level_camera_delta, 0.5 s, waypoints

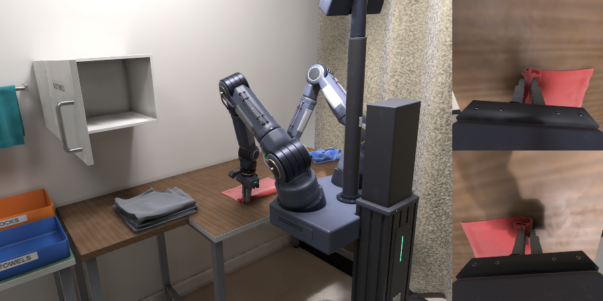R 250 643 1542, -8 99 13, 54 15 -83, 10. L 53 643 1414, -8 99 12, -53 -15 84, 13. Base. Camera 665, -2 28 96, 100 6 0

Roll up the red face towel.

R504493498466498477494 L502492493466497478497 B500500500
